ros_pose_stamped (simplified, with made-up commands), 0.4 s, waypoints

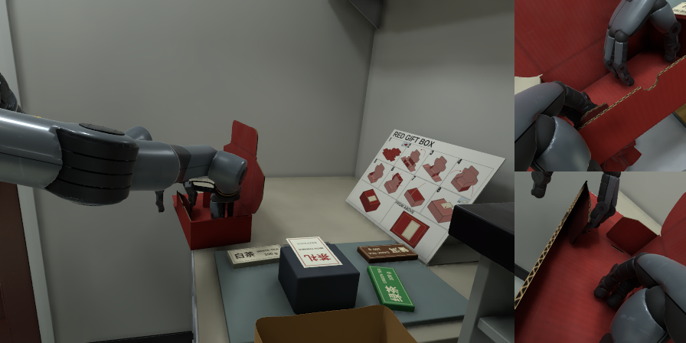R 600 103 878, 0 1 -100, 16 99 1, 64, tips 16 6 123, 27 86 125, 6 86 124, -16 87 121. L 497 231 897, 0 -21 -98, -100 7 -2, 64, tips 17 -7 124, 27 -88 125, 6 -87 125, -16 -87 121. Base. Camera 435 -699 1275, 30 91 -27, 95 -30 5
right_pose: {position: {x: 0.5999, y: 0.1030, z: 0.8782}, orientation: {x: 0.079, y: 0.997, z: 0.004, w: 0.000}}
right_gripper: {position: 0.0638}
right_thumb: {thumb_x: 0.0164, thumb_y: 0.0060, thumb_z: 0.1230}
right_index: {index_x: 0.0272, index_y: 0.0863, index_z: 0.1246}
right_middle: {middle_x: 0.0056, middle_y: 0.0863, middle_z: 0.1239}
right_ring: {ring_x: -0.0162, ring_y: 0.0871, ring_z: 0.1208}
left_pose: {position: {x: 0.4971, y: 0.2311, z: 0.8974}, orientation: {x: 0.679, y: -0.726, z: 0.079, w: 0.072}}
left_gripper: {position: 0.0637}
left_thumb: {thumb_x: 0.0166, thumb_y: -0.0070, thumb_z: 0.1239}
left_index: {index_x: 0.0273, index_y: -0.0877, index_z: 0.1247}
left_middle: {middle_x: 0.0056, middle_y: -0.0868, middle_z: 0.1247}
left_ring: {ring_x: -0.0162, ring_y: -0.0872, ring_z: 0.1211}
base: {forward: 0.0000, left: 0.0000, turn_left: 0.000}

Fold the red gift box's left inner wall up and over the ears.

right_pose: {position: {x: 0.6008, y: 0.1002, z: 0.8651}, orientation: {x: 0.080, y: 0.997, z: 0.005, w: -0.002}}
right_gripper: {position: 0.0620}
right_thumb: {thumb_x: 0.0167, thumb_y: 0.0081, thumb_z: 0.1236}
right_index: {index_x: 0.0270, index_y: 0.0856, index_z: 0.1252}
right_middle: {middle_x: 0.0056, middle_y: 0.0857, middle_z: 0.1247}
right_ring: {ring_x: -0.0167, ring_y: 0.0878, ring_z: 0.1208}
left_pose: {position: {x: 0.4863, y: 0.2940, z: 0.9311}, orientation: {x: 0.623, y: -0.765, z: 0.160, w: -0.020}}
left_gripper: {position: 0.0960}
left_thumb: {thumb_x: 0.0165, thumb_y: 0.0127, thumb_z: 0.1221}
left_index: {index_x: 0.0294, index_y: -0.1077, index_z: 0.1228}
left_middle: {middle_x: 0.0056, middle_y: -0.1072, middle_z: 0.1249}
left_ring: {ring_x: -0.0175, ring_y: -0.1039, ring_z: 0.1213}
base: {forward: -0.0001, left: 0.0000, turn_left: 0.000}
